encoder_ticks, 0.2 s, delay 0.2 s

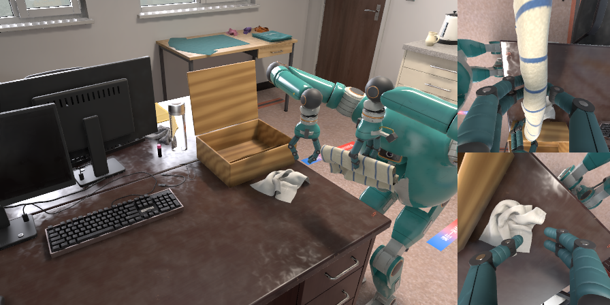R joints 130 81 -78 130 110 -88 -54, 396 -178 130, 0 0 -100, -66 75 0, 33, tips 0 -26 145, 12 25 147, -12 24 147. L joints 147 61 -77 109 -58 96 83, 412 71 244, 1 0 -100, 100 0 1, 23, tips 0 22 145, 12 -19 147, -12 -16 147. Torso joints 323. Base. Camera 1256 599 810, -48 -72 -51, -83 55 1
3522,2967,1163,3525,3299,1043,1438,33,0,-26,145,12,25,147,-12,24,147,3718,2738,1168,3292,1383,3144,2994,23,0,22,145,12,-19,147,-12,-16,147,323,0,0,2048

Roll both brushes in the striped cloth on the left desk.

3514,2967,1174,3529,3299,1039,1367,32,0,-25,146,12,24,147,-12,25,147,3689,2708,1155,3315,1349,3101,3025,8,0,1,137,12,-2,140,-12,0,140,323,0,0,2048
